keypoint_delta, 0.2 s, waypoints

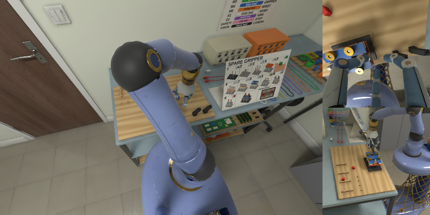R 120 593 431, -1 100 1, 86 1 -51, 40, tips 0 -28 146, 24 14 146, -24 14 146. Base. Head -15 57. Camera 728, 0 84 54, 100 0 0

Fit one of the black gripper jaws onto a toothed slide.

R529500490499501481505499519t500500500i500500500m500500500 B500500500 E502500
